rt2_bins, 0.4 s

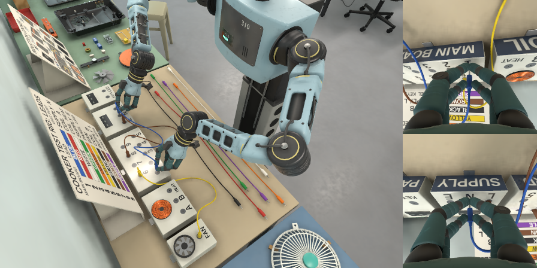R 488 -212 85, 54 4 -84, -3 100 3, 0, tips 19 -7 130, 19 6 130, -19 12 131, -19 -11 131. L 482 114 84, 53 -9 -85, 14 99 -2, 0, tips 18 5 132, 19 -7 133, -19 -12 131, -19 10 132. Base. Camera 663 572 912, -36 -48 -80, -83 55 4

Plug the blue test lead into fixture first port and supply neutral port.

0 128 128 128 128 128 128 255 128 128 128 128 128 128 128 128 128 128 128 128 128 128 128 128 128 128 255 128 128 128 128 128 128 128 128 128 128 128 128 128 128 128
